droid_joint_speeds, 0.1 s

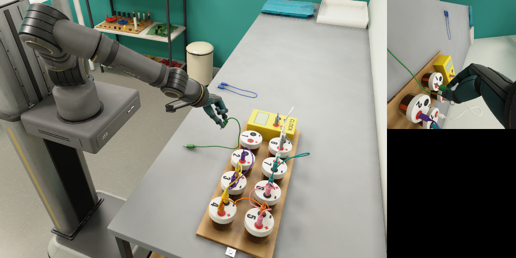R joints 59 43 68 117 -5 10 -100, 527 86 168, 58 -8 -81, 12 99 -1, 1, tips 15 30 105, 13 51 106, 6 37 53. Torso joints 582. Base. Camera 723 -615 730, -30 71 -63, 92 38 -1

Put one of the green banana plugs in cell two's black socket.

[-1.21, -0.11, -1.08, -0.13, 0.50, -1.23, 0.00, 1.00, 0.002, 0.015, -0.005, 0.004, -0.010, -0.005, 0.000, 0.000, 0.000, 0.000, 0.000, 0.000, 0.00]
